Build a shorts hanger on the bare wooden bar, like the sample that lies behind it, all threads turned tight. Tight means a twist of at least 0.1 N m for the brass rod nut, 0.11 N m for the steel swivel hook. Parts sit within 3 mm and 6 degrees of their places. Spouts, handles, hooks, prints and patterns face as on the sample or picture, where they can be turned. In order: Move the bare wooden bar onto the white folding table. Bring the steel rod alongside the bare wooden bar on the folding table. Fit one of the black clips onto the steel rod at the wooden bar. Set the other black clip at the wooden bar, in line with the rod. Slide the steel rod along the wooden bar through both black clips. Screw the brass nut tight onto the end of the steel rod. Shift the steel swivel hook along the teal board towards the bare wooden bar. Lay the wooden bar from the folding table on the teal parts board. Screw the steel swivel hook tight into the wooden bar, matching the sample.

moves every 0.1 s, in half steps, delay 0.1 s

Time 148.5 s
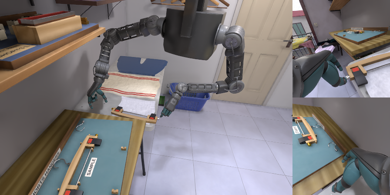C534 R429650450525596489410519462054t515500625i515593625m507544574r490540566e438581552 L532676463456590501523511597013t515473625i515433626m507457574r490460566e650627490

R482498422524550520500
R483502424528548518500
R487508429527546516500
R488514435526542513500e553506361
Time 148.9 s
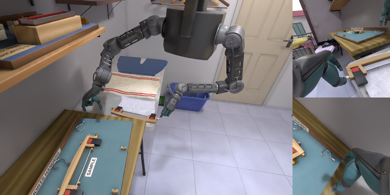C534 R425650435510600500401510497054t515500625i515593625m507544574r490540566e445589523 L532676463456590500523511597013t515473625i515433626m507457574r490460566e650627490

R491522451521534508500e552498384
R491526467516524506500
R497526484509512505500
R499520494
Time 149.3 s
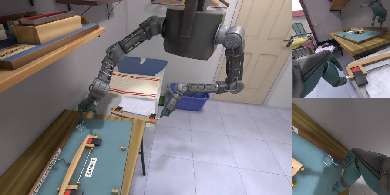C534 R423653426506599511402504518054t515500625i515593625m507544574r490540566e452589507 L532676463456590500523511597013t515473625i515433626m507457574r490460566e650627490

R497512499
R498506501500500500500
hold
hold
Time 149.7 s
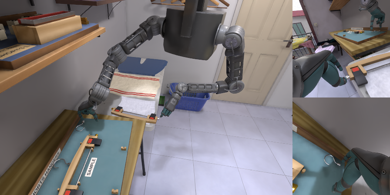C534 R423656425505599512402503520054t515500625i515593625m507544574r490540566e455589504 L532676463456590501523511597013t515473625i515433626m507457574r490460566e650627490

R498502501500498500500
R495506502500496500500
R489512505500490500500
R485518507500488500500
R487520506498490501500
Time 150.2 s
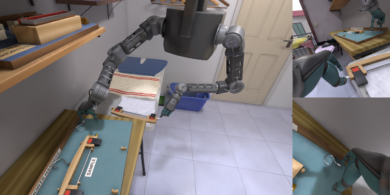C534 R421658426505599512401503515054t515500625i515593625m507544574r490540566e454590506 L532676463456590501523511597013t515473625i515433626m507457574r490460566e650627490

R490520502498492501500
R496520500
R498520501
R500516500
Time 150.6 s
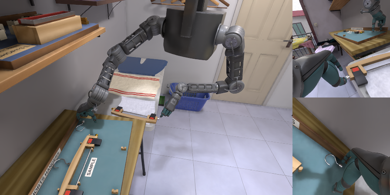C534 R420661426504599512401502511054t515500625i515593625m507544574r490540566e454591507 L532676463456590501523511597013t515473625i515433626m507457574r490460566e650627490

R500510500
hold
hold
hold
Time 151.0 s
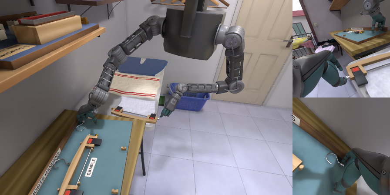C534 R420664426504599512401502511054t515500625i515593625m507544574r490540566e455592506 L532676463456590501523511597013t515473625i515433626m507457574r490460566e650627490

Rt500511500i500487500
hold
R500500500t500510500i500488500
Rt500509500i500488500
Rt500509500i500489500
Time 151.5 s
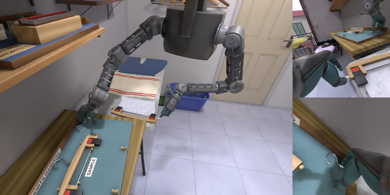C534 R420664426504599512401502511036t515511625i515580625m507544574r490540566e455592506 L532676463456590501523511597013t515473625i515433626m507457574r490460566e650627490

Rt500509500i500495500
Rt500501500i500499500
Rt500502499i500493499r500500499
Rt501507498i501488498m500500497r500500497
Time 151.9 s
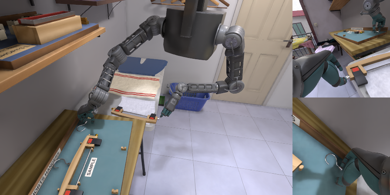C534 R420664426504599512401502511024t515520625i515573625m507544574r490540566e455592506 L532676463456590501523511597013t515473625i515433626m507457574r490460566e650627490

Rt501510498i502486497
Rt501509498m500500497r500500497
Rt499499501i499508502m499500502r500500503
hold
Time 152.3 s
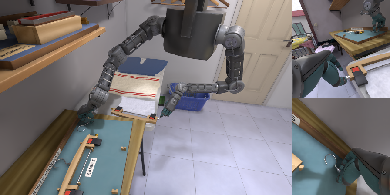C534 R420664426504599512401502511009t516528623i517559623m507544571r490541563e455592506 L532676463456590501523511597013t515473625i515433626m507457574r490460566e650627490

Rm500500503
hold
Ri499503500m500500501
Ri499503500
R498500501500504500500
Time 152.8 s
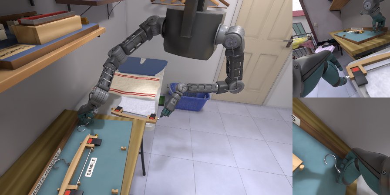C534 R420664426504599512401502511017t515524624i515569625m506544574r490541566e455592506 L532676463456590501523511597013t515473625i515433626m507457574r490460566e650627490

R498500501500506500500
R496500500500508500500
R496500500500510500500
R496500500500512500500
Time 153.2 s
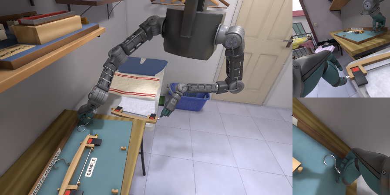C534 R419664426504599511401502514018t515524624i515570625m506544574r490541566e455592505 L532676463456590501523511597013t515473625i515433626m507457574r490460566e650627490

R496502500500512500500i500499500
R496502500500510500500
R496502500500510500500
R496502500500510500500
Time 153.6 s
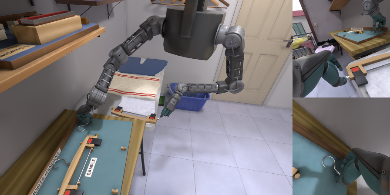C534 R418664426505599511403502523018t515524624i515569625m506544574r490541566e458591502 L532676463456590501523511597013t515473625i515433626m507457574r490460566e650627490

R496500500500510500500
R496500500500508500500
Ri500502501
R498500501500502500500i500502501
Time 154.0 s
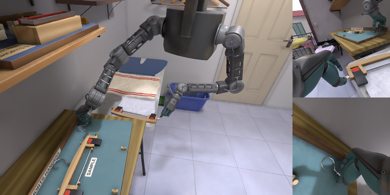C534 R417664426506599511404502529017t515524624i515568625m506544574r490541566e459591500 L532676463456590501523511597013t515473625i515433626m507457574r490460566e650627490

hold
R500502500i499503500
hold
R500502500500502500500t500502500i500498500
R501502502500506500500t501506499i501493499m500500499r500500498
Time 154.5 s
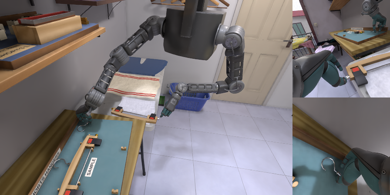C534 R417664426506599511405502530017t515524624i515569625m506544574r490541566e459591500 L532676463456590501523511597013t515473625i515433626m507457574r490460566e650627490

R504502500501510497500t501510498i501489498m500500497r500500497
R508502498501516497500t501510498i501488497m500500497r500500497
R509502496500520500500t500508498m500500497r500500497
R505502498500522500500t500505499i501495499m500500497r500500497
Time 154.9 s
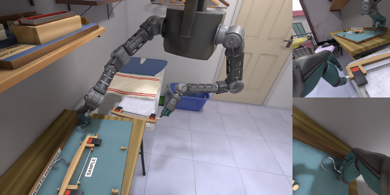C534 R419664426508599510408503540001t516534622i516557623m506544571r490541563e462590496 L532676463456590501523511597013t515473625i515433626m507457574r490460566e650627490

R504502498500520500500t499493502i499509502m500500502r500500503
R504500498500514500500t499491503i498511503m500500502
R504502498500508500500i498512502m500500502r500500504
Rt500498500i498510502m500500502
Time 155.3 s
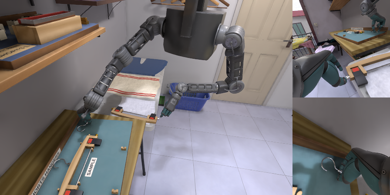C534 R419664425509599509413503549011t515527625i515563625m506544572r490540565e466588491 L532676463456590501523511597013t515473625i515433626m507457574r490460566e650627490

hold
Ri499508502m500500502
Rt500501500i499508502
Rt500505500i500498501
Ri500495500
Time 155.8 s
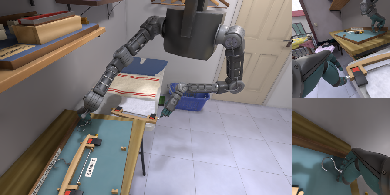C534 R420664425509599509413503550011t515528624i515565626m506544574r490540566e466588491 L532676463456590501523511597013t515473625i515433626m507457574r490460566e650627490

Rt500505500i501494500
Rt500504500i501494500
Rt500504500i501494500
Rt500504500i501493499
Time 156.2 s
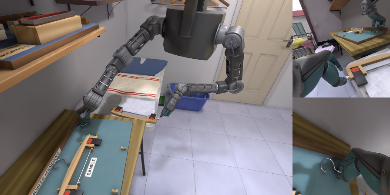C534 R419663425508599509413503550002t515534624i516559626m506544574r490540566e466588491 L532676463456590501523511597013t515473625i515433626m507457574r490460566e650627490

Rt500502500i501493499
Rt500503499i501492498m500500499
Rt501506497i502490496m500500497r500500498
Rr500500497
